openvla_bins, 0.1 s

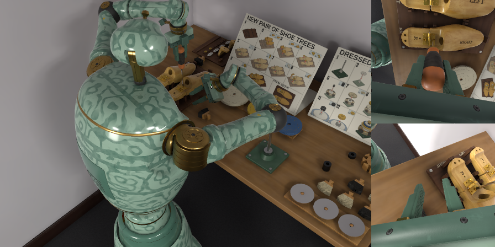R 36 -105 1549, -74 37 57, -30 -93 22, 33. L -20 -280 1562, 6 70 71, 81 -45 38, 29. Base. Camera 1982, -6 -71 -71

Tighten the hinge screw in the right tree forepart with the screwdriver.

128 128 128 128 128 128 76 127 128 128 131 160 158 44 128 128 128
